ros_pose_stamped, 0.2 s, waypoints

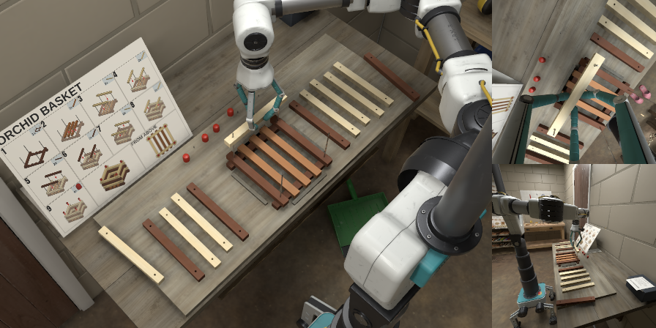R 496 -157 140, -4 0 -100, -100 -1 4, 26, tips 0 -16 199, 18 11 199, -17 11 199. Base. Camera -75 430 1264, 38 -36 -85, -70 -71 -1
pose: {position: {x: 0.4963, y: -0.1569, z: 0.1401}, orientation: {x: 0.709, y: -0.704, z: -0.016, w: 0.015}}
gripper: {position: 0.0258}
thumb: {thumb_x: 0.0000, thumb_y: -0.0163, thumb_z: 0.1985}
index: {index_x: 0.0176, index_y: 0.0112, index_z: 0.1993}
middle: {middle_x: -0.0175, middle_y: 0.0111, middle_z: 0.1993}
base: {forward: 0.0000, left: 0.0000, turn_left: 0.000}

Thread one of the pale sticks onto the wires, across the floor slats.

pose: {position: {x: 0.4960, y: -0.1564, z: 0.0797}, orientation: {x: 0.710, y: -0.705, z: -0.012, w: 0.011}}
gripper: {position: 0.0108}
thumb: {thumb_x: 0.0000, thumb_y: -0.0012, thumb_z: 0.1937}
index: {index_x: 0.0118, index_y: -0.0016, index_z: 0.1959}
middle: {middle_x: -0.0119, middle_y: -0.0018, middle_z: 0.1958}
base: {forward: 0.0000, left: 0.0008, turn_left: 0.000}
